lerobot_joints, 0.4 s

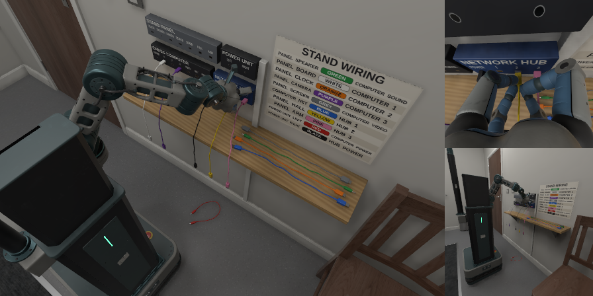R joints 112 29 28 94 -43 25 113, -243 -626 926, 13 -69 -71, -69 45 -57, 10, tips 0 -15 156, 21 0 124, 0 15 161, -15 0 160. Torso joints 492. Base. Camera -701 49 1693, 36 -48 -80, -80 -60 0
{"j1.pos": 111.7, "j2.pos": 28.8, "j3.pos": 27.7, "j4.pos": 94.1, "j5.pos": -43.1, "j6.pos": 25.1, "j7.pos": 112.7, "grip.pos": 6, "thumb_x.pos": 0.0, "thumb_y.pos": -14.5, "thumb_z.pos": 156.4, "index_x.pos": 20.7, "index_y.pos": 0.0, "index_z.pos": 124.4, "middle_x.pos": 0.0, "middle_y.pos": 14.8, "middle_z.pos": 160.5, "ring_x.pos": -15.2, "ring_y.pos": 0.0, "ring_z.pos": 160.0, "t1.pos": 492.4, "forward.pos": 0.0, "left.pos": 0.0, "turn_left.pos": 0.0}

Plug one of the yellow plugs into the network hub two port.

{"j1.pos": 111.4, "j2.pos": 29.3, "j3.pos": 27.1, "j4.pos": 95.4, "j5.pos": -43.3, "j6.pos": 23.7, "j7.pos": 111.7, "grip.pos": 0, "thumb_x.pos": 0.0, "thumb_y.pos": -14.6, "thumb_z.pos": 157.4, "index_x.pos": 20.8, "index_y.pos": 0.0, "index_z.pos": 124.5, "middle_x.pos": 0.0, "middle_y.pos": 6.8, "middle_z.pos": 157.3, "ring_x.pos": -6.0, "ring_y.pos": 0.0, "ring_z.pos": 156.1, "t1.pos": 492.4, "forward.pos": 0.0, "left.pos": 0.0, "turn_left.pos": 0.1}
